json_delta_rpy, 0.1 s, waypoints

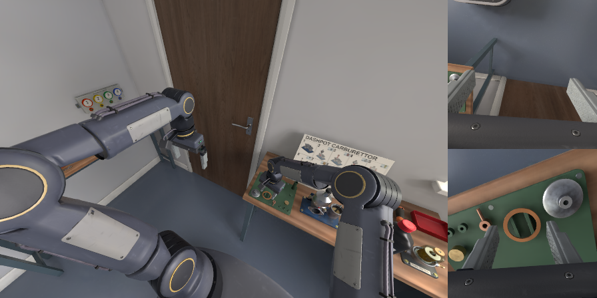R 526 14 37, 1 0 -100, 33 94 0, 56. L 331 315 338, 0 0 -100, 0 100 0, 110. Base. Camera 47 38 742, 66 32 -68, 44 -90 0

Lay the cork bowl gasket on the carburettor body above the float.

{"right": {"position": {"x": 0.9, "y": 1.1, "z": -11.9}}, "left": {"position": {"x": -0.4, "y": -0.7, "z": 0.3}, "rotation": {"roll": 0.0, "pitch": -0.1, "yaw": 0.0}}, "base": {"forward": 0.1, "left": -0.2, "turn_left": 0.0}}
